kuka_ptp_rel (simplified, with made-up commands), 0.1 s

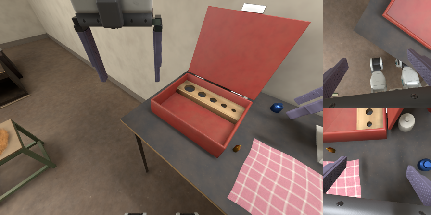R joints 49 85 -33 93 109 -92 -28, 429 -439 139, 19 39 -90, 62 -76 -20, 128. L joints 124 23 -97 88 -59 98 -114, 433 80 253, 0 0 -100, 0 -100 0, 128. Torso joints 277. Head 0 48. Camera 149 0 445, 67 0 -74, 0 -100 0

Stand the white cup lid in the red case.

R: PTP_REL {A1 4.35, A2 -2.25, A3 -4.58, A4 -1.09, A5 -0.94, A6 -0.21, A7 -3.56}
L: PTP_REL {A1 -0.04, A2 0.04, A3 -0.03, A4 0.10, A5 -0.04, A6 -0.08, A7 0.03}
